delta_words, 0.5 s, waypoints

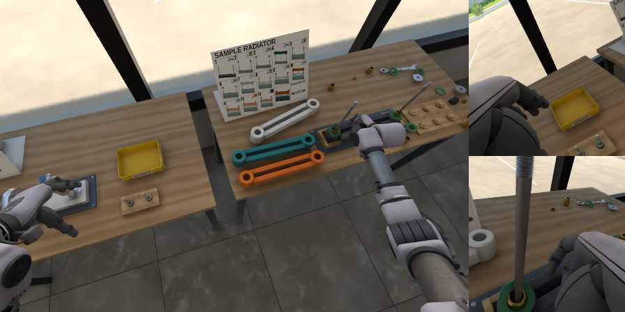R 444 769 485, -36 91 19, 58 6 81, 30, tips 16 15 108, 24 77 110, 5 43 73, -11 40 65, -27 38 58. L -382 538 123, 19 98 6, 30 0 -95, 96, tips 15 12 123, 26 -105 124, 5 -106 125, -16 -106 122, -40 -102 103. Base. Head -17 64. Camera 874, 0 90 44, 100 0 0

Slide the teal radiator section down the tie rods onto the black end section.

R right 9 up 6 near 4 tipaway 0 open 1t500500500i501500500m500500500r500500500l500500500 L right 0 tipaway 0 E500500
